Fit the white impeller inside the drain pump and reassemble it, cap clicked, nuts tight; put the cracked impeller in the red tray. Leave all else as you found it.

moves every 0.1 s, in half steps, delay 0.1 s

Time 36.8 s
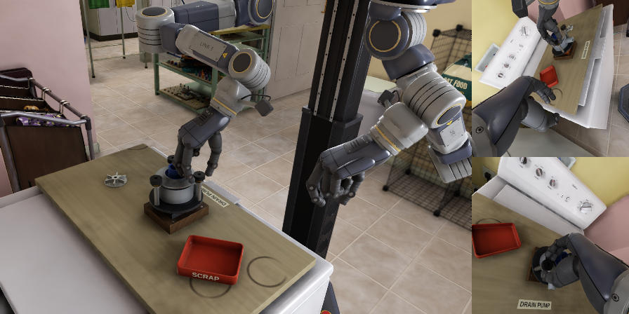C529 R487605415500600500414500449028t515525625i524568626m506568625r490540566l478539559e454548483 L550598389500600500600500500027t515474624i524432625m506432625r490460566l479461559e625591424

R500500503t500503500i500496500m500498500
R500500503500490500500t500506500i500493500m500495500
R500500503500450500500t500506500i500493499m500495500e470486538
R499498504500412500500t500501500m500495500e449474571
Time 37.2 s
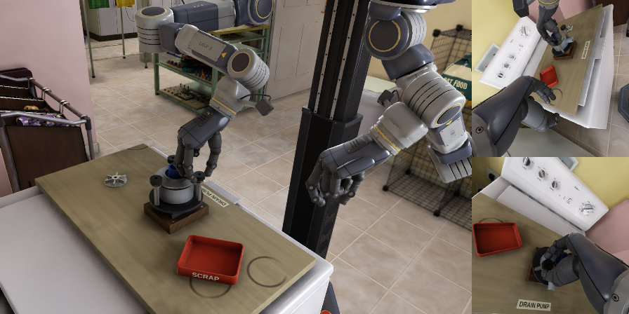C529 R487606414500600500423500436020t515528625i524562626m506564626r490540566l478539559e451546487 L550598389500600500600500500027t515474624i524432625m506432625r490460566l479461559e625591425

R497498506500394500500t500505498i500497499m500499499r500500499
R497500506500392500500t500510497i500497499m500498498r500500497l501500498e455472582
R499498504499408499500t500512497i499495499m500497498e472454554
R497498503499426499500t499510497r500500497l501500497
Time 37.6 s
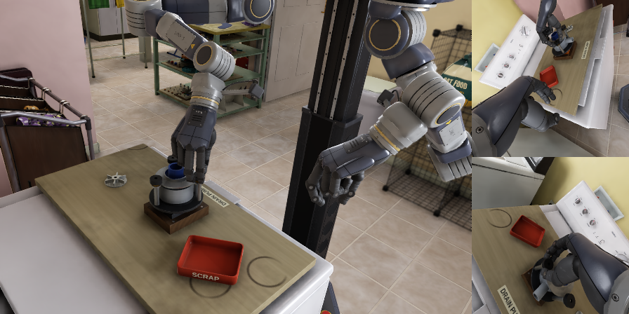C529 R487606415500600501488501401018t516530624i524562626m507564625r490540564l479539558e442539502 L550598389500600500600500500027t515474624i524432625m506432625r490460566l479461559e625591425

R499498501499432499500i499494498m500495498r500500497
R496498501499434499500r500500497l501500498
R496498501499436501500r500500497l500500498
R496498501499438501500e501526501
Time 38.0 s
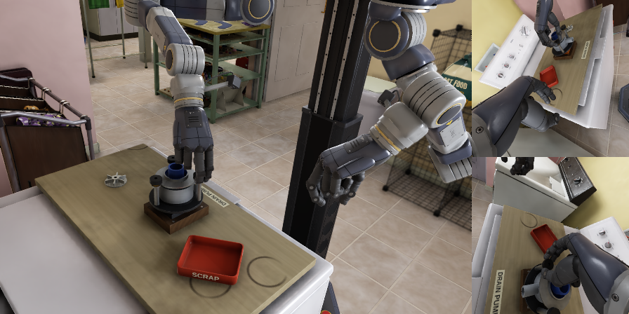C529 R487606415500600501537501407018t516530624i524561625m507564625r490540561l479539555e440538506 L550598389500600500600500500027t515474624i524432625m506432625r490460566l479461559e625591424

R499498501499436499500m499496499r500501497l500500498e506530491
R499498501499426499500
R500496503499418499500l500501498
R501498501500408500500r499501498e531526438
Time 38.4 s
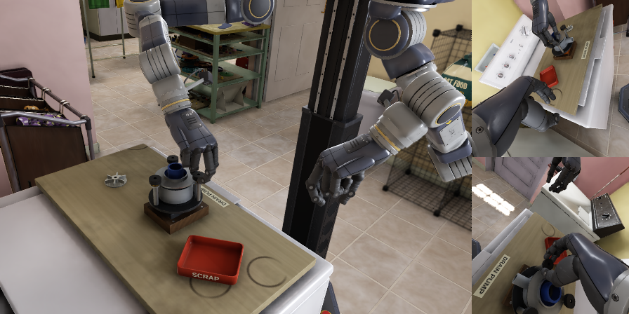C529 R486606415500600500580500440018t516530624i524561625m506564625r491540558l479540553e443547502 L550598389500600500600500500027t515474624i524432625m506432625r490460566l479461559e625591425

R500498500500398500500
R501498501500392500500e558496399
R501498501500390500500t499509498r500502499l500501499
R501498501500390500500
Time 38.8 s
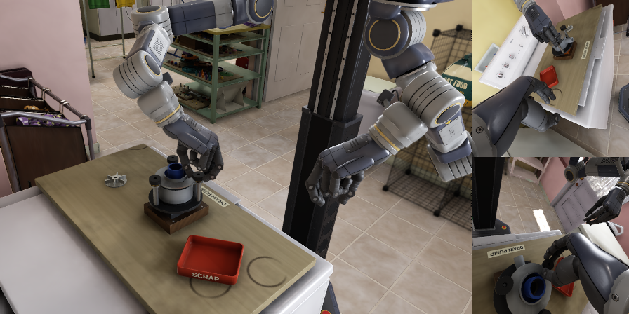C529 R486606415500600500599500515017t516530624i524561625m506564625r490542556l478541552e454547482 L550598389500600500600500500027t515474624i524432625m506432625r490460566l479461559e625591425

R503498503501390501500e596476401
R504496501503418500500
R504496501501462499500
R503498506500490500500
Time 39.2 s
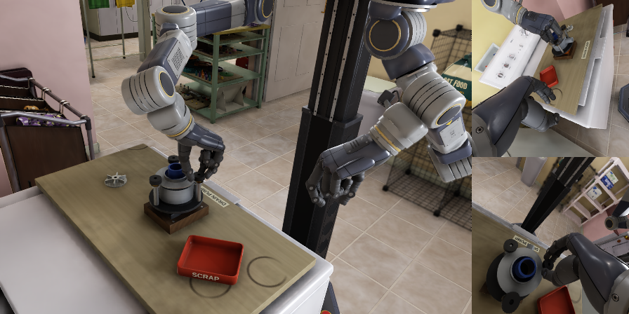C529 R486606414500600500575500567018t516529624i524561625m506563625r490543556l478541551e469543468 L550598389500600500600500500027t515474624i524432625m506432625r490460566l479461559e625591425

hold
Rt498510498i499496499
Rt500505499i500498500m500498500
R503498503500504500500t501500500i500501500m500501500
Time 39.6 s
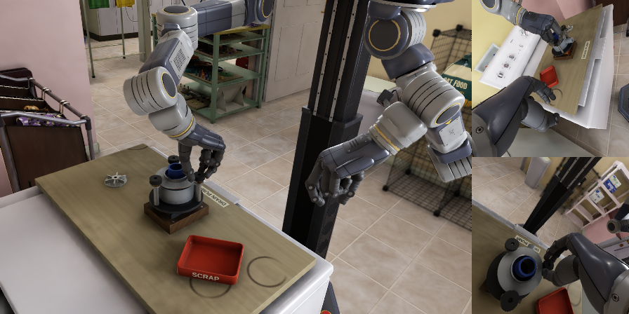C529 R486606415500600500574500567018t515529625i524561625m506564625r490543556l478541551e469543468 L550598389500600500600500500027t515474624i524432625m506432625r490460566l479461559e625591425

R503498503500532500500t501499500i500502500m500502500
R501498504500574500500t500497500i500503500m500503500
R500496506500602500500t500497500i500504500m500504500e414516587
R497494506500610500500m500502500
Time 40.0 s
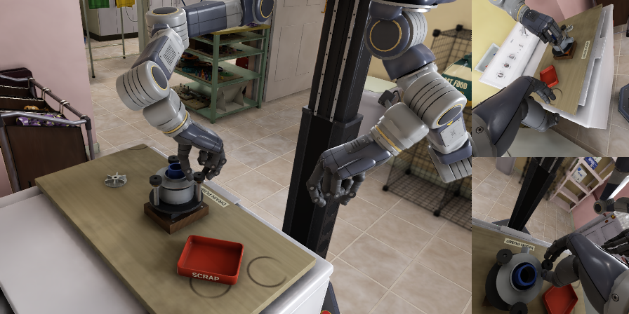C529 R486605415499600501597500525025t515526625i524564625m506567625r490543556l478541551e457546479 L550598389500600500600500500027t515474624i524432625m506432625r490460566l479461559e625591425

R499494504499610499500i500504500r500500503l500500502e428510601
R500496503497608500500t501499500l500500503
R501496504497602500500r500500503e454484586
R501496504499590499500e468460561
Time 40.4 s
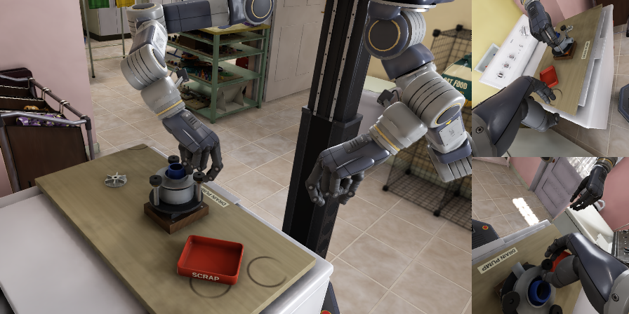C529 R486604415500600500585501447027t515525625i524568625m506568625r490543559l478541554e444546500 L550598389500600500600500500027t515474624i524432625m506432625r490460566l479461559e625591425

R500498503500582500500r500500502l500500502
R500500503500572500500m500501500r500497504l501498503e489434517
R500498503499562499500r500498505l501498503
R500498503499558499500r500498503l501499503e504444493
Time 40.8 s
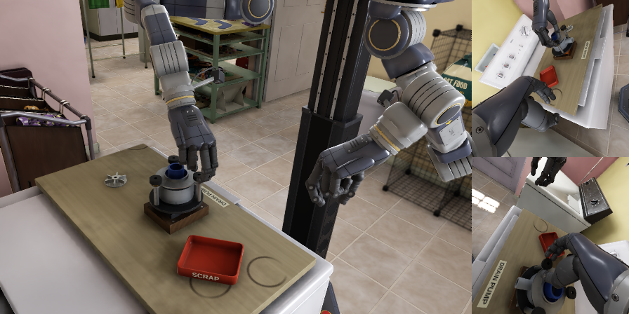C529 R486604415500600500544501410028t515525625i524568625m506568625r490540563l478539557e441531505 L550598389500600500600500500027t515474624i524432625m506432625r490460566l479461559e625591425

R503500503500558500500r500500502e506476489
R503502503500562500500r500500502l500500502e500526494
R501500501499566499500e500566494 Le499500499
R500498500499568499500e507582487
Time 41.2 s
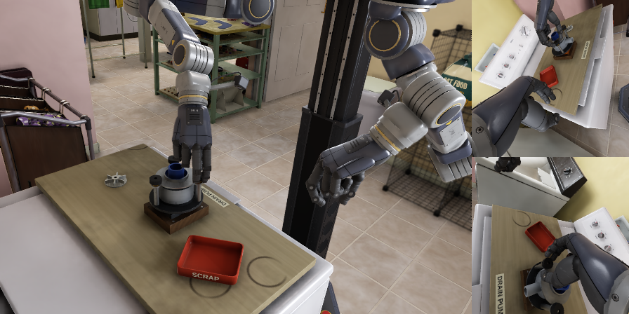C529 R487605415500600500499500400028t515525625i524568625m506569625r490540566l478539559e441535504 L550598389500600500600500500027t515474624i524432625m506432625r490460566l479461559e625591425

R499500501500580500500
R497502500501596501500
R500502500500606503500i499500500
R501502501499608501500e559528412
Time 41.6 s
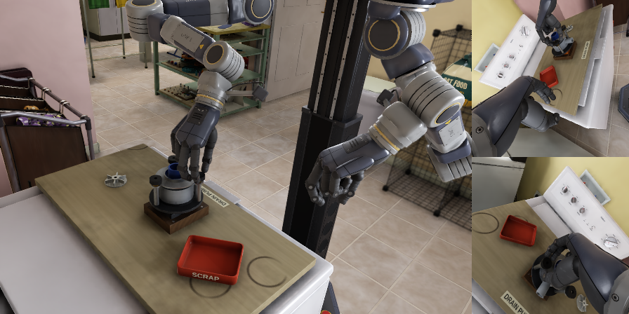C529 R486605415501600500436500423028t515525625i524568625m506569625r490540566l478539560e448546492 L550598389500600500600500500027t515474624i524432625m506432625r490460566l479461559e624591425

R501502501499576501500
R501500504501532501500
hold
hold
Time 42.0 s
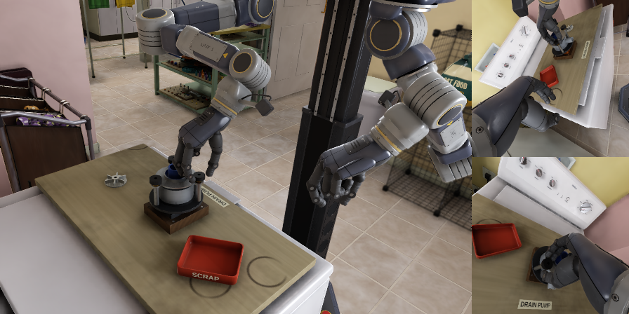C529 R487605415500600499414500450028t515525625i523568625m506569625r490540566l478539560e454549484 L550598389500600500600500500027t515474624i524432625m506432625r490460566l479461559e624591425

R499500504
hold
Rt500506500i500495500m500495500
R499500501500498500500
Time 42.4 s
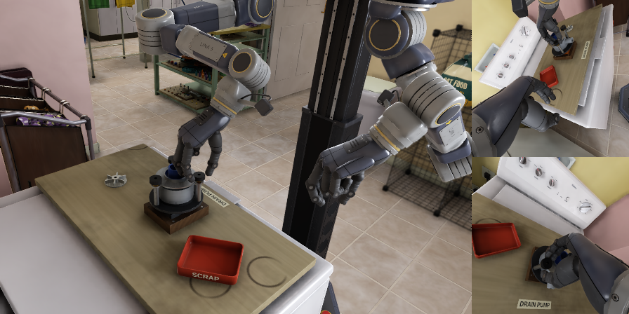C529 R487605415500600500414500450026t515526625i523567625m506567625r490540566l478539560e454549484 L550598389500600500600500500027t515474624i524432625m506432625r490460566l479461559e624591425

R499500501500482500500i500495500m500495500
R500498503500442500500t500501500i500499500m501500500e465484544
R499498504500408500500t500506498i500498499m500499499r500500499l501500499
R500500506501394499500t501510497i500496498m500497498r500500497l501500497e448476586
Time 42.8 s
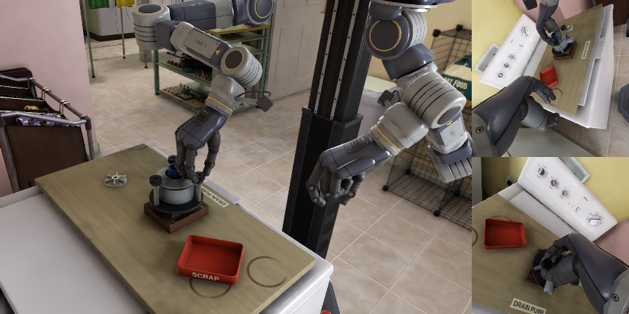C529 R486605415500600500440500420020t515529625i524565626m506564625r490540566l479539559e447546493 L550598389500600500600500500027t515474624i524432625m506432625r490460566l479461559e624591425

R501500504500396500500t501510497i499495498m500496498e458462577
R500498503499410499500t500509498i499494499m500496499r500500497l501500497e475458551
R501498501499424499500t500508498r500500497
R501498501499432499500r500500497l500500498
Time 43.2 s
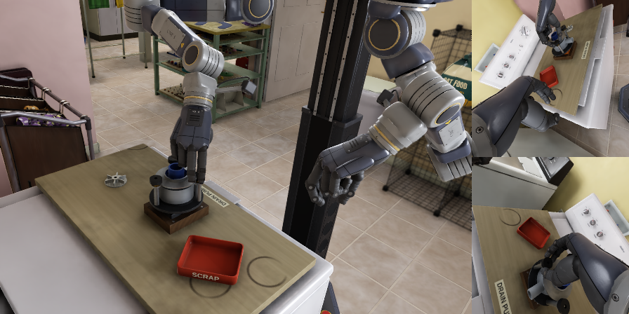C529 R486606415500600501505501400018t515531624i524565626m506564625r490540562l479539556e441538505 L550598389500600500600500500027t515474624i524432625m506432625r490460566l479461559e624591425

R500498503500436500500t500507498r500500497l500500498
R499498501500436500500t501506499i499496499m500497499r500500497l500500498
R501500501500434500500l500501498
R500500503500430500500r500501498e508534486
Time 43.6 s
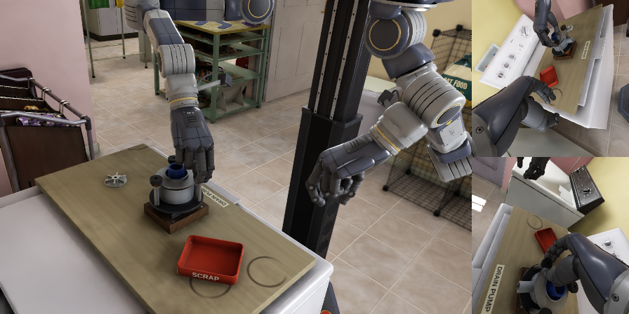C529 R486605415500600501552501414019t516530625i523565626m506563625r490540559l479540553e441542506 L550598389500600500600500500027t515474624i524432625m506432625r490460566l479461559e624591425

R500498503499424499500m500498499l500501499
R500498503499418499500e522532455
R500500503500408500500t500507498i500494498m500497499r499502499l500501499
R501500501500396500500t500506498i500495498m500497499e549502408
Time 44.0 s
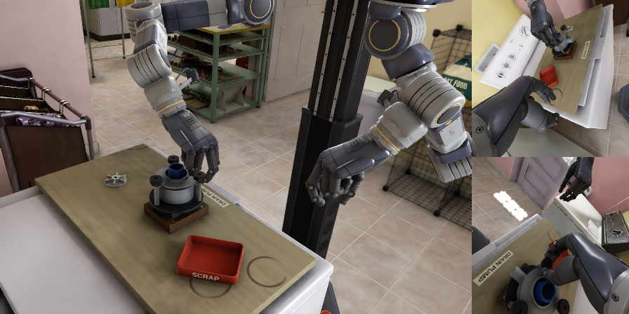C529 R486605414500600500592500461019t516531624i524565626m506564625r490541557l478541552e446548496 L550598389500600500600500500027t515474624i524432625m506432625r490460566l479461559e625591425

R501500504500390500500
R500500503499390501500
R499500504499392501500t500508498i499495499e587478398
R499498504501396501500t501509498m500497499
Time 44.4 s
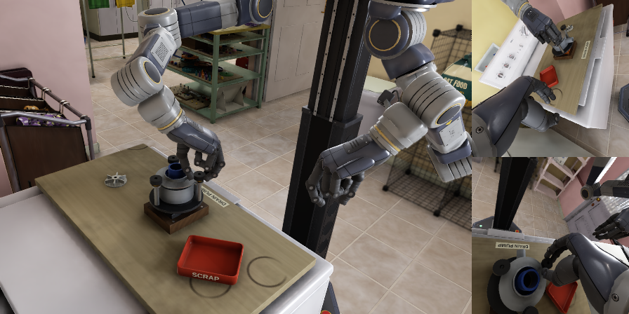C529 R486606414501600500591499542018t515530624i524565625m506563625r490542557l478541551e461545475 L550598389500600500600500500027t515474624i524432625m506432625r490460566l479461559e624591425

R499498504501432501500i499494499r500501499
hold
R497498506499496501500t500507498i499495499
Rt500506499m500498500
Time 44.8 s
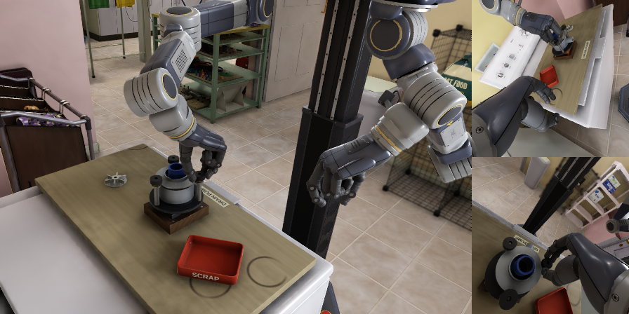C529 R487605414500600500574500567018t516531624i524565626m506563625r490543556l478541551e470544468 L550598389500600500600500500027t515474624i524432625m506432625r490460566l479461559e624591425

Rr500500501
Rt501507498m500497499
R499498504500502500500t501505499i500497499m500498499r500499500
R499500504t500501500i500499500m500499500r500500499
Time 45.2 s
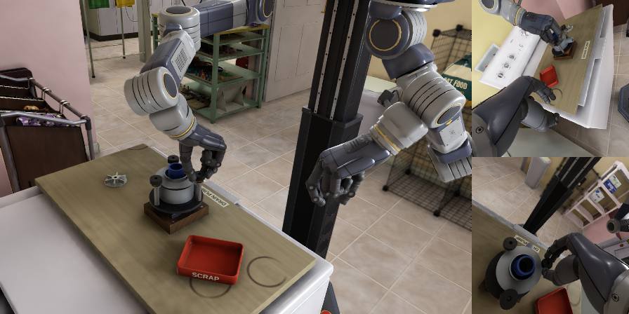C529 R486605414500600500574500567019t515531624i524565626m506564625r490543557l478541551e470544468 L550598389500600500600500500027t515474624i524432625m506432625r490460566l479461559e624591425

R499500504500520500500t500499500i500501500m500501500
R499498504499562501500t500497500i500503500m500503500
R499498504499596501500t500496500i500504500m500504500e414514578
R499494504499608499500
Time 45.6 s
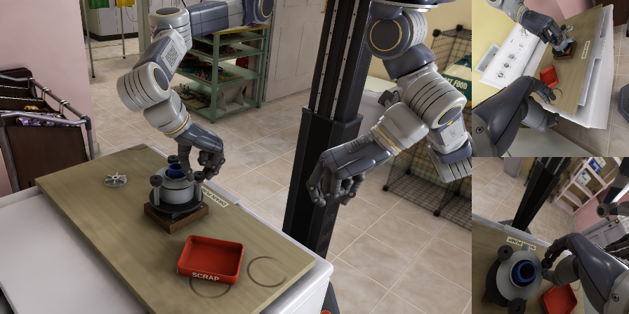C529 R486605414499600500595501531025t515528625i524568626m506567626r490543556l478541551e459546477 L550598389500600500600500500027t515474624i524432625m506432625r490460566l479461559e624591425

R500494506499610499500e424516602
R501494504499610499500i499500500r500499504l500499503e437504601
R503496506499606499500t502498500i500499500
R503496503499594499500t501499500r500499504l501499504e464470568
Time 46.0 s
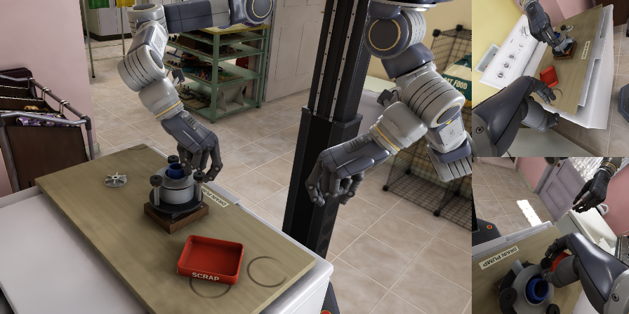C529 R486605415499600501587501451028t515526625i523569626m506568626r490542559l478540554e444547499 L550598389500600500600500500027t515474624i524432625m506432625r490460566l479461559e624591425

R501496501499584499500r500498503l501499504
R501498501500576500500r500498503l501499504e486440523
R503500503499566499500r500499503
R503500503499558499500l500500502
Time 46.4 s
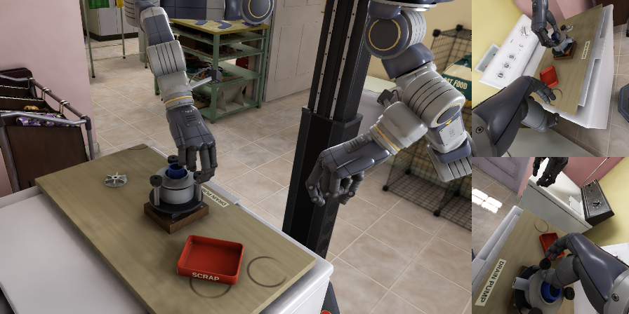C529 R486604414500600500547501411028t515525624i524568626m506568626r490540563l479539558e441534505 L550598389500600500600500500027t515474624i524432625m506432625r490460566l479461559e624591425

R501500504500556500500r500500502e504464490
R504500504500560500500r500500502l500500501e503508492
R503500503499566499500e503556494 Le500500494
R500500500499570499500e506584491
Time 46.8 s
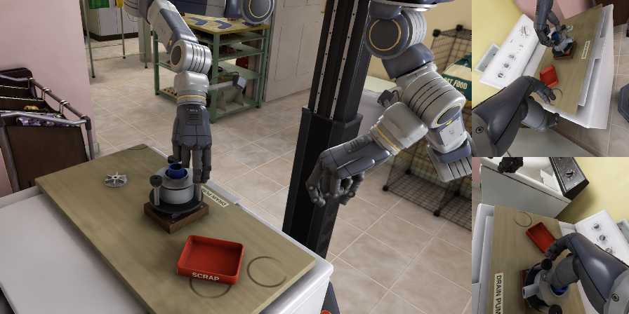C529 R487605415500600501509501400028t515525624i524568626m506568626r490540566l479539559e441531504 L550598389500600500600500500027t515474624i524432625m506432625r490460566l479461559e624591425

R497500500500580500500e518570467
R499502501500594500500
R500502500499604501500
R500502500500608503500e558526411
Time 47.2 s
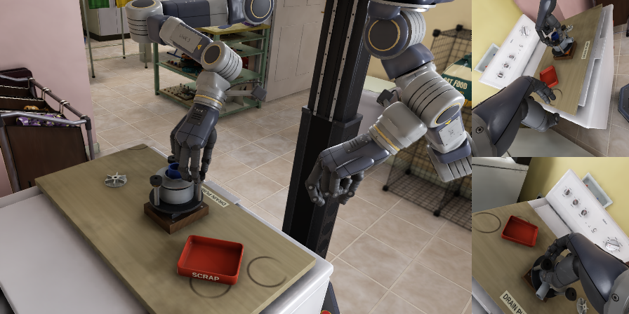C529 R486605414501600499439500421028t515525624i524568626m506568626r490540566l479539560e447548493 L550598389500600500600500500027t515474624i524432625m506432625r490460566l479461559e625591425

R503502503501584501500
R501500504501540501500
hold
hold
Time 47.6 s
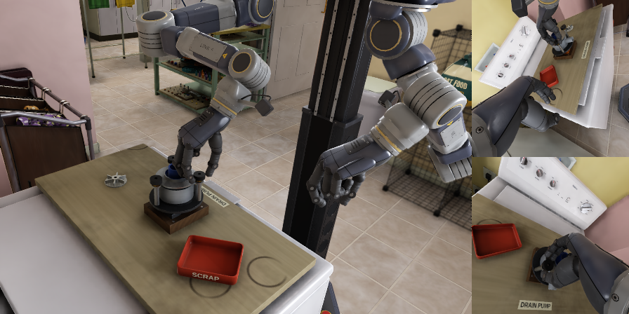C529 R487605414500600500414500449028t515525625i524568626m506568626r490540566l479539560e454550484 L550598389500600500600500500027t515474624i524432625m506432625r490460566l479461559e624591425

hold
hold
Rt500505500i500494500m500495500
R501500501500490500500m500494500
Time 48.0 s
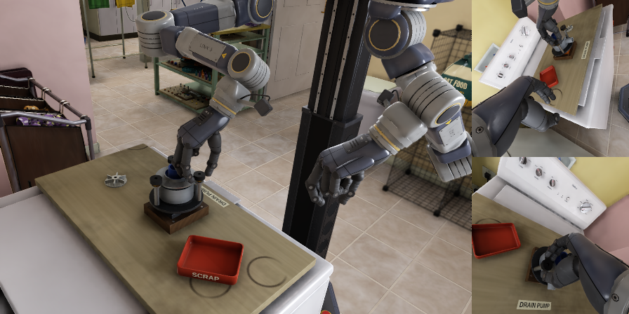C529 R486605414500600500414500449026t515526625i524567626m506567626r490540566l479539560e454550484 L550598389500600500600500500027t515474624i524432625m506432625r490460566l479461559e624591425

R500500503500450500500t500505500i500493500m500494500e469482537
R497498503500412500500t500503499i499498499m500499499
R497498506500394500500t500507498i499498499m500498499r500501498l500500499e445480589
R497500506499394499500t500511497i499497498m500497498r500500497l501500497e456470581
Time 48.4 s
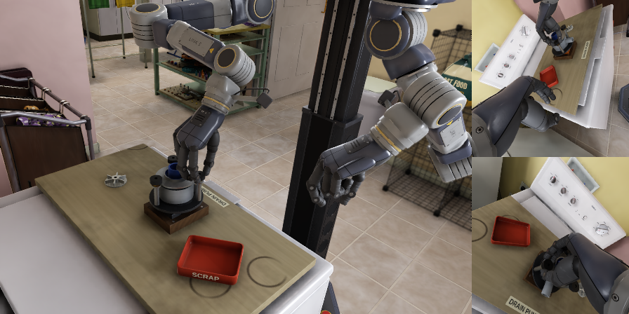C529 R487606415500600501454501411019t516529624i524562625m506563625r490540565l479539559e445546497 L550598389500600500600500500027t515474624i524432625m506432625r490460566l479461559e624591425

R499498504499408499500t499510497r500500497e469460560
R497498503500422500500i499494498m500495498r500500497l501501497
R499498501500430500500r500500497
R499498501499434499500r500500497l500500498
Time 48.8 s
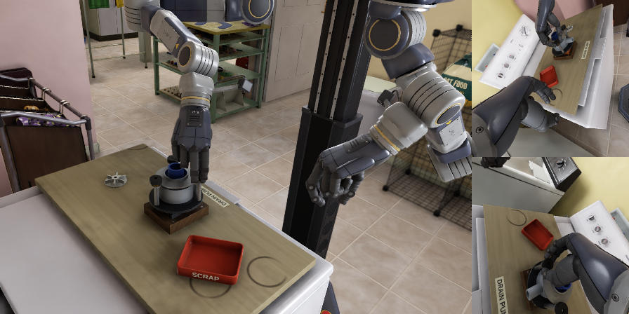C529 R487606415499600501515501401018t516530624i524562625m507563625r490540561l479540556e441539506 L550598389500600500600500500027t515474624i524432625m506432625r490460566l479461559e624591425

R497498503499436499500r500500497l500500498
R496498501499436499500
R497498503499432499500t498509498r500501497l500501498e508530486
R500498503499424499500
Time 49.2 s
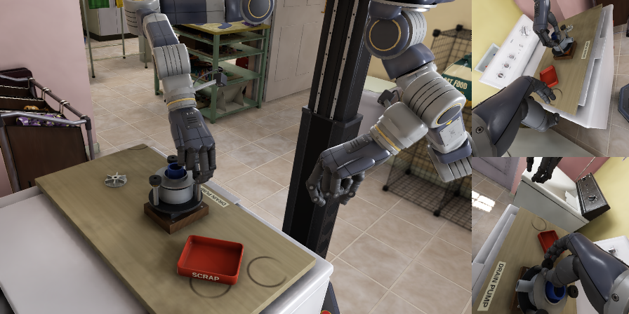C529 R486606415500600500561500420018t516530624i524562625m507563625r490540558l479540553e441544506 L550598389500600500600500500027t515474624i524432625m506432625r490460566l479461559e624591425

R500498503500420500500e521528456
R499498501500410500500r499501499l500501498
R499498501501398499500e545506415
R500498503501392499500
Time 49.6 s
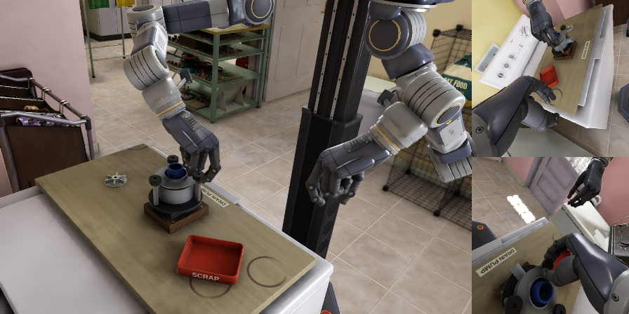C529 R486606415500600500597500476018t515530624i524562625m507564625r490542556l478542551e448548493 L550598389500600500600500500027t515474624i524432625m506432625r490460566l479461559e624591425

R500498503500390500500r500502499e572484396
R500498503500390500500
R501498504500390500500
R501496504501422499500
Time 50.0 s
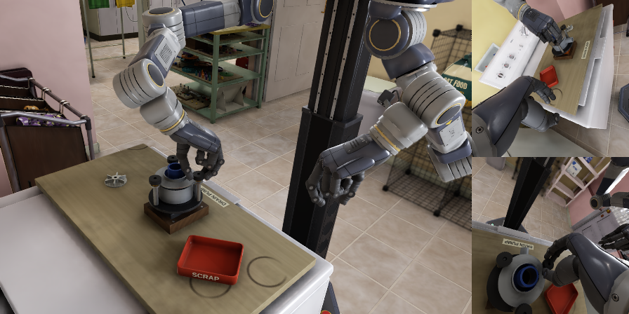C529 R486606415500600499583500556018t514530624i524562625m507564625r490543556l478542551e465545472 L550598389500600500600500500027t515474624i524432625m506432625r490460566l479461559e624591425

R503496503503468500500
hold
hold
Rt501509498i500496499
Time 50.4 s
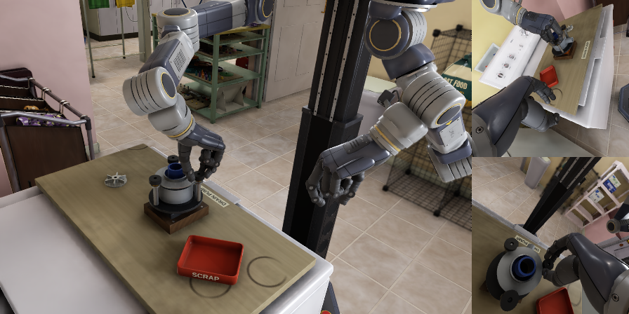C529 R486605415500600500574500567018t514530624i523562625m507564625r490543556l478542551e469545468 L550598389500600500600500500027t515474624i524432625m506432625r490460566l479461559e624591425

R501498504
hold
R501498507
hold
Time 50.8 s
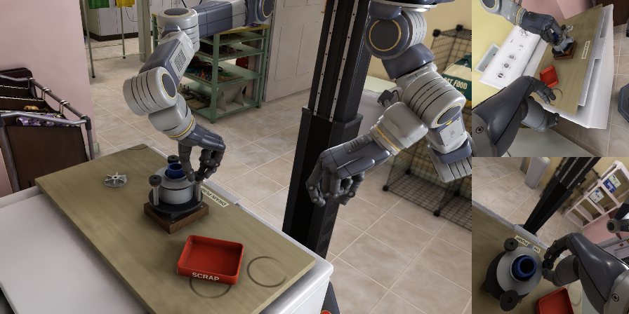C529 R486605415500600500574500567018t515529624i524562625m507563625r490543556l478542551e469545468 L550598389500600500600500500027t515474624i524432625m506432625r490460566l479461559e624591425

hold
hold
R500498506500510500500t500504499i500498500m500498499e493494504
R500496506500550500500t500499500i500501500m500501500e456502536
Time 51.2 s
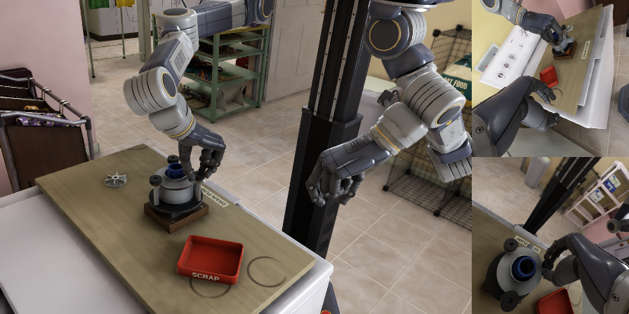C529 R486605415500600501576500565018t514529624i524562625m507563625r490543556l478542551e468544469 L550598389500600500600500500027t515474624i524432625m506432625r490460566l479461559e624591425

R500496506499588501500t500498500i500502500m500502500
R500496506497606500500t500497500i500503500m500503500e414520589
R499494504499610499500t501497500i500504500m500503500
R500494503499610499500e437510598
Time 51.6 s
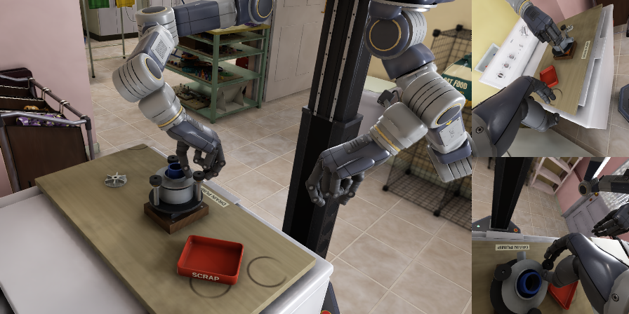C529 R486605415499600501600501496024t514527624i524565625m507567625r490543556l478542551e451548488 L550598389500600500600500500027t515474624i524432625m506432625r490460566l479461559e624591425

R501494501499608499500
R503496503499596499500i500501500r500499501l500500501e461478577
R501498504499586499500i500501500r500499502e472454551
R500498503500578500500r500497503l501497503
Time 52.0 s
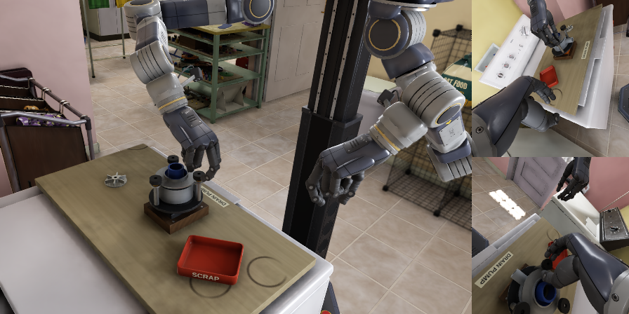C529 R486604415500600501571500429027t515525624i524567625m507568625r490542557l478542551e441542504 L550598389500600500600500500027t515474624i524432625m506432625r490460566l479461559e624591425

R501500501500570500500r500498505l500499504
R501500501500562500500l500499503e499438499
R501500504499558499500i499501500r500501503e501458496
R503500503499562499500r500501503l501500502e500512497
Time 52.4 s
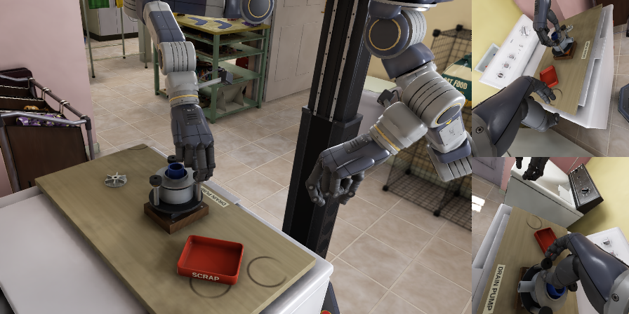C529 R486604415500600500529500404028t515525624i524568625m507568625r490541562l478540555e441531505 L550598389500600500600500500027t515474624i524432625m506432625r490460566l479461559e624591425

R501500501500568500500r500500503e503556494
R499500501500572500500e508560483
R499500501499580501500l500500502
R500500500499592501500r500500501
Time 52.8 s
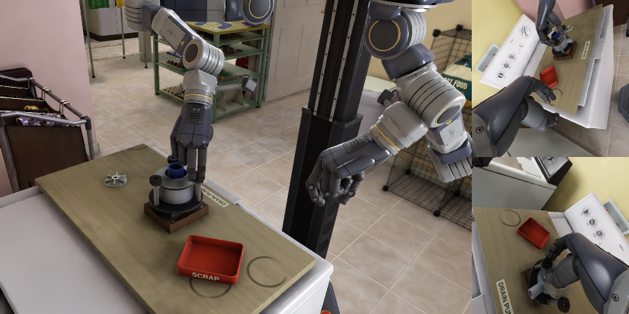C529 R486605416500600500475500403028t515525624i523568625m507568625r490541564l479540557e442542502 L550598389500600500600500500027t515474624i524432625m506432625r490460566l479461559e624591425

R500502500500602500500e541526422
R500502500500608500500r500500501l500499501
R501502501500588503500e552518425
R501502504501544501500
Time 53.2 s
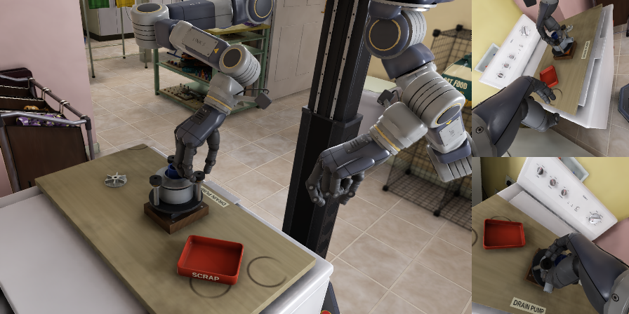C529 R486605415500600499417500445028t515525624i523568625m507568625r490541566l478539559e452547485 L550598389500600500600500500027t515474624i524432625m506432625r490460566l479461559e624591425

R500500506501512501500l501500501
hold
R500498503500500500500
Rt500505500i500496500m500495500
